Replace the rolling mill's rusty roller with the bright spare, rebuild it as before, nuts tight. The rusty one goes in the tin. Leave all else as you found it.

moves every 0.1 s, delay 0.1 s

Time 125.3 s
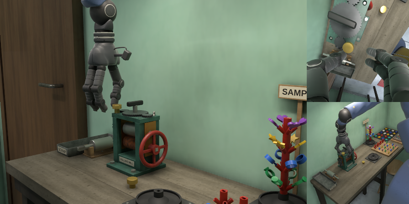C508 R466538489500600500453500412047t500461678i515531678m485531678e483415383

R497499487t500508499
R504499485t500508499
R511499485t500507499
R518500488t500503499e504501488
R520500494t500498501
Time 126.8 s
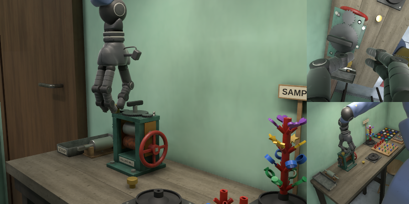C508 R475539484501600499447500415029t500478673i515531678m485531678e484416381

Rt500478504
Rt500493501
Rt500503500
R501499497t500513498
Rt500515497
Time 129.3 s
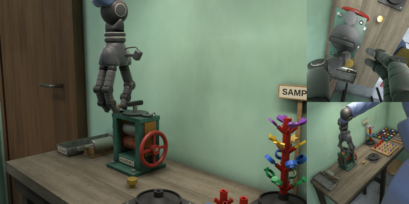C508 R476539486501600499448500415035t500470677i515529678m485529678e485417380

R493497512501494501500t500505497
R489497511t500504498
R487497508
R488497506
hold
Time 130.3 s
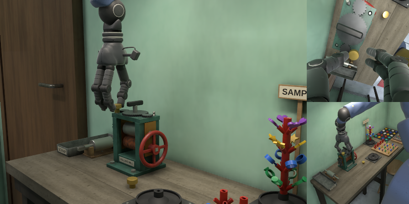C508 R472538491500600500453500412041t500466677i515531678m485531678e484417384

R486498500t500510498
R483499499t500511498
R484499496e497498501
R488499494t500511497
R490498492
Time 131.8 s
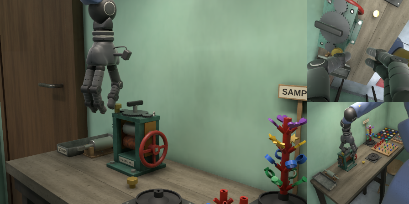C508 R467538482500600500453500411036t500471676i515531678m485531678e485416376

R500500501t500493501
R508500500t500492502
R515500500
R518500505t500490502e501501502
R515500510t500488503e500501508
R507500516t500487503
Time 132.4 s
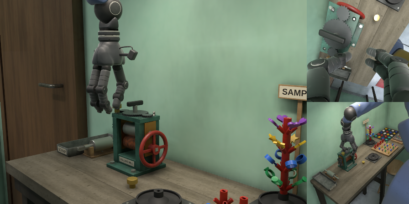C508 R472538481500600500453500412035t500473675i515531678m485531678e486416375

R500500519t500486503
R491499519t500488502
R484499517
R481499511t500499500
R481499505t500505499
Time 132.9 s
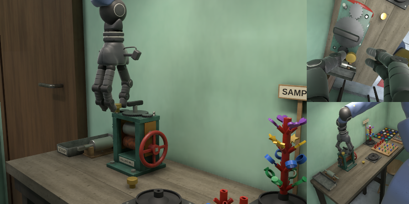C508 R472538489500600500453500412049t500459678i515531678m485531678e484417383

R483499498t500508499
R485498493t500508499
R490498488t500507499e501498491
R495499486t500506499e501498488
R498499490t500505499
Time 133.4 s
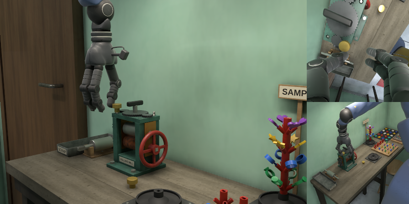C508 R465538488500600500453500411042t500465677i515531678m485531678e484416382

Rt500504499
hold
hold
R505499495t500499500
R511499489t500498500
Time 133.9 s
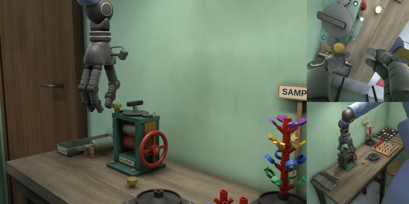C508 R465538485500600500453500411037t500471676i515531678m485531678e484416380

R516500490t500496501
R518500495t500494501
R517500503t500492502
R514500510t500491502
R506500515t500490503
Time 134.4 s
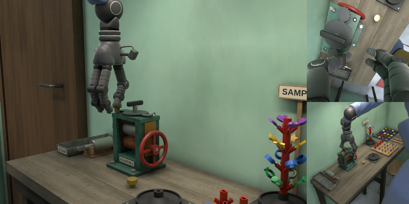C508 R473538481500600500453500412034t500474675i515531678m485531678e486417375

R501500517t500488503
R497499513t500487503
Rt500486503
hold
hold
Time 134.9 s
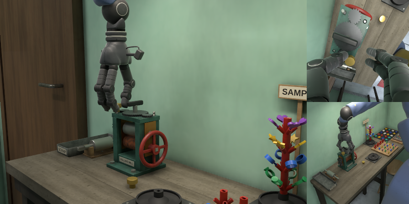C508 R475538487500600500453500412047t500461678i515531678m485531678e486417380

R492498506t500502500
R486498511t500504500e495499513
R482499511t500506499
R481499507t500508499
R487499506t500508499
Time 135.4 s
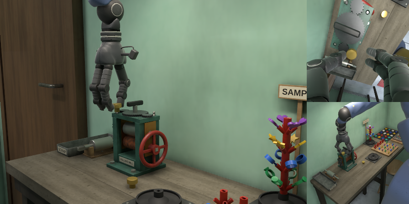C508 R470538490500600500453500412047t500461678i515531678m485531678e484417384

R496499508500502501500t500502499i500496500m500497500
R510500508498516502500i500495500m500496500
R520501505496531503500
R516501502497538503500t500499500i500497500m500496501e514515504
R506500500498539501500t500505499m500499500e514514498
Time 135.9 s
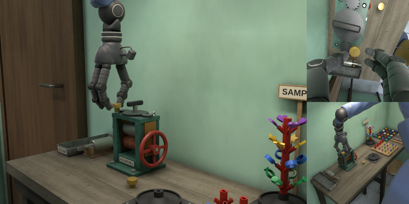C508 R472538494497600497434496425039t500465677i515526678m485527678e486420388

R500499499499540500500t500504500m500498500e515515496
R500499500500540500500t500505500
R500499500500539500500t500504500
R500500499500536500500t500508500i500495500m500495500e512512495
R499500500500523500500t500512500i500490500m500490500
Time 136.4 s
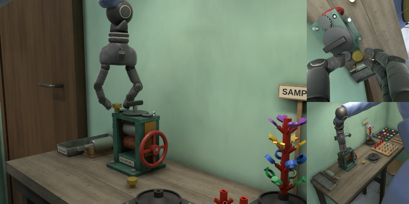C508 R474539493495600500401495489031t500471676i515525678m485525678e493428386

R498499500t500508500i500498500m500494500
R498499500500501500500t500503499i500497499m500498499
Rt500507497i500495498m500497498
Rt500512494i500491496m500493496
R498498501500496500500m500493497
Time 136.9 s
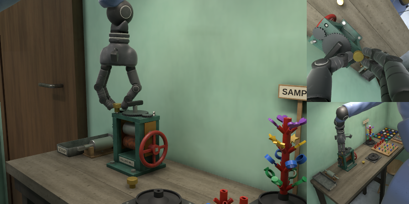C508 R474539493495600501401495510018t500478677i515519677m485518677e495429384

R497498501500479500500t500514495i500491497m500491498
R497498502500461499500m500492498e488488508
R497497503500452499500
R496497503500450499500e482484510
R496498503500450500500e481484509
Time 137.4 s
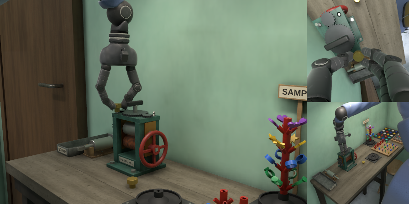C508 R474539494495600498407495464015t500479676i515517677m485516677e491425387

R496498503500449500500e480483509
R495498503501449499500e480483509
R495498502501448499500e479483508
R495498502500448500500e479484507
R495497502500461500500
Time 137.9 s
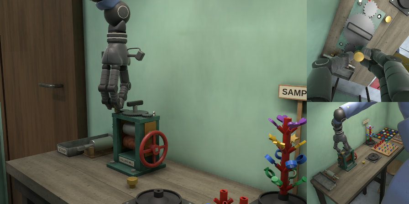C508 R474539494499600495473495404015t500479676i515518677m485516677e480415391

R495496502501481500500
R496496501t500511495i500488496m500491497
R497496501
hold
hold
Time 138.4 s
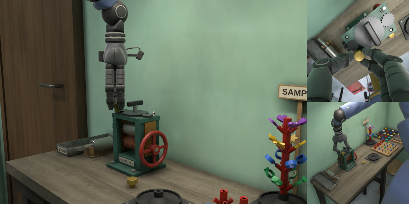C508 R474539494500600495507495400015t500481676i515520678m485517677e475412391

R497498501t500507497i500491497m500494498
R497500501t500502499i500497499m500498499
Rt500499500i500501500m500501500
R498499501500503500500t500498500i500502500m500502500
R499500501500519500500t500497500i500503500m500504500
R499500500500536500500t500497500i500503500
R501499500500545501500e520517497
R501499500500547501500m500502500
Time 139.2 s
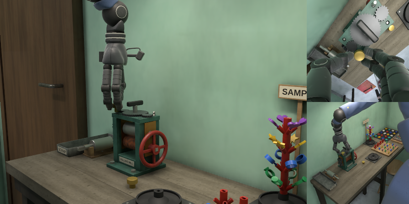C508 R474539494498600495471495404023t500477676i515524678m485521677e481417390

R500499499499546500500t500499500m500503500
R500499498499546500500t500498501e518517495
R499499499500546500500m500502501
R499499499500547501500e518517493
R499499499500547501500
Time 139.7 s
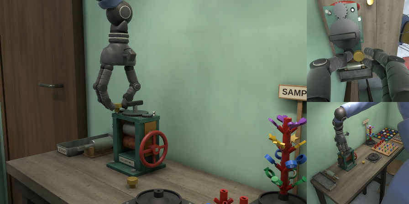C508 R474539494495600498408495460027t500474677i515524678m485524678e491425386

R499499499499543500500t500504500i500496500m500496500
R499499499499527500500t500505500i500495500m500495500
Rt500505500i500495500m500495500
R498499501500501500500t500505500i500495500m500495500
Rt500500499i500495500m500495500
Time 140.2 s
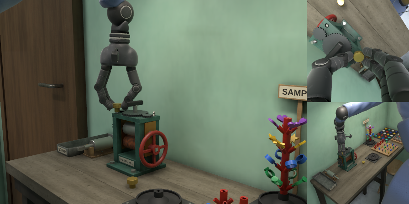C508 R475539493495600500401495510020t500478677i515520678m485520678e495430385

R498499500t500504498i500498499m500498499
Rt500510497i500495498m500495498
Rt500515494i500492496m500492496
R498498501500497500500t500516494i500490496m500490496
R498498501500480500500e493493503
R497498502500461499500t500514495i500492497m500491497
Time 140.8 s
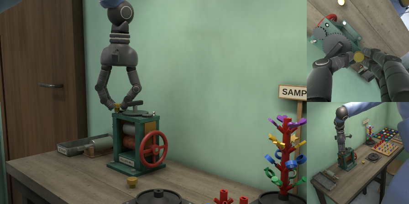C508 R475539493494600500400494505015t500480676i515517677m485517678e495430385

R497498503500453499500t500515494i500490496m500490496
R497498503501451500500i500491497e484485508
R497498502501451500500
R496498502500450499500
R496498502500450499500e481484509
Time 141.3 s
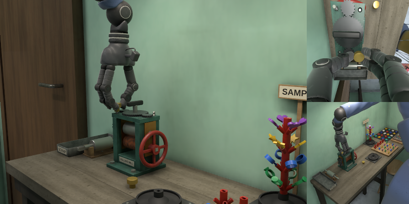C508 R474539494497600496440495420014t500480676i515517677m485518678e484419390

R496498502500449500500e480483507
R496498501501449500500e480484505
R496497501501463500500
R496496501500483500500
hold
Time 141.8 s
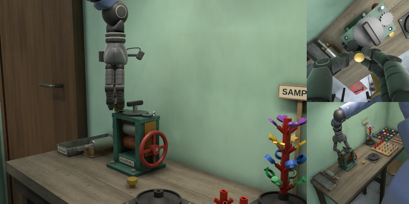C508 R474539494500600495506495400014t500481676i515518677m485518678e476412392

hold
R497497501501500500500
R497494501
R496490500500499500500
R489492499500495500500
